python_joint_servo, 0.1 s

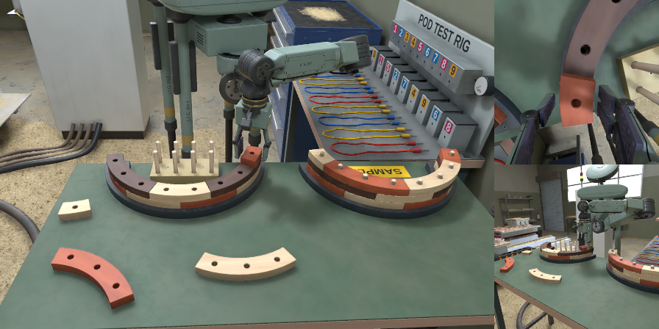R joints -60 107 64 141 59 92 -42, 482 -74 68, -1 1 -100, -68 -73 0, 62. Torso joints 587. Base. Camera 1244 -490 636, -72 38 -58, 44 90 4
arm.servo_j([-1.054, 1.872, 1.116, 2.454, 1.028, 1.614, -0.733])
arm.gripper.move(0.062)
torso.move(0.587)
base.move(0.000, 0.000, 0.000)

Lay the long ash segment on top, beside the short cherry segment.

arm.servo_j([-1.053, 1.889, 1.073, 2.425, 0.986, 1.640, -0.720])
